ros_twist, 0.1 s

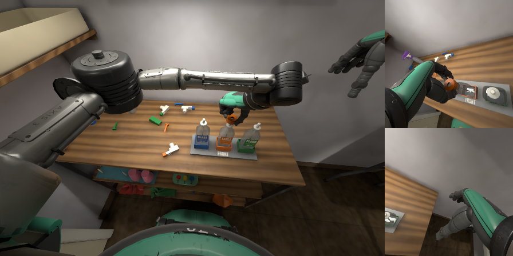R 477 -352 355, 0 0 -100, 98 -18 0, 96, tips 15 -12 123, 21 106 124, 4 106 125, -13 107 122, -28 104 102. L 451 -94 209, 0 -1 -100, -82 -57 0, 28, tips 16 -24 124, 25 -66 126, 6 -67 125, -10 -43 56, -22 -42 51. Base. Camera 127 8 544, 62 8 -78, 11 -99 -1

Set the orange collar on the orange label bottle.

right_twist: {linear: {x: 0.000, y: 0.000, z: 0.000}, angular: {x: 0.00, y: 0.00, z: 0.00}}
right_gripper: {position: 0.096}
right_thumb: {thumb_x: 0.000, thumb_y: 0.000, thumb_z: 0.000}
right_index: {index_x: 0.000, index_y: 0.000, index_z: 0.000}
right_middle: {middle_x: 0.000, middle_y: 0.000, middle_z: 0.000}
right_ring: {ring_x: 0.000, ring_y: 0.000, ring_z: 0.000}
right_little: {little_x: 0.000, little_y: 0.000, little_z: 0.000}
left_twist: {linear: {x: 0.001, y: 0.000, z: -0.054}, angular: {x: 0.00, y: 0.00, z: 0.00}}
left_gripper: {position: 0.013}
left_thumb: {thumb_x: 0.000, thumb_y: 0.000, thumb_z: 0.000}
left_index: {index_x: 0.000, index_y: 0.000, index_z: 0.000}
left_middle: {middle_x: 0.000, middle_y: 0.000, middle_z: 0.000}
left_ring: {ring_x: 0.000, ring_y: 0.000, ring_z: 0.000}
left_little: {little_x: 0.000, little_y: 0.000, little_z: 0.000}
cmd_vel: {linear: {x: 0.000, y: 0.000}, angular: {z: 0.00}}
